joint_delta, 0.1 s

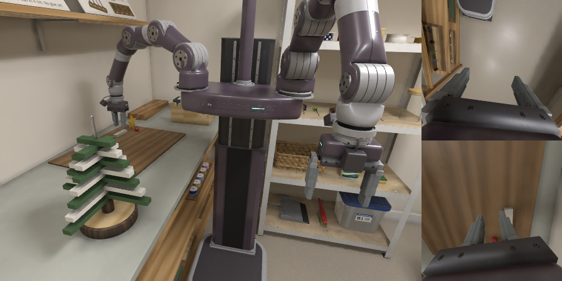R joints 113 60 24 61 1 36 67, -128 -638 95, 1 0 -100, -2 -100 0, 34. L joints 8 35 20 85 0 40 -8, 498 245 240, 0 0 -100, 0 100 0, 94. Torso joints 883. Base. Camera 957 77 531, -90 -19 -39, -21 98 2

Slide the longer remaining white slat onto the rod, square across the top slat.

R526595448401508536509500 L500500500500500499500500 B500500500
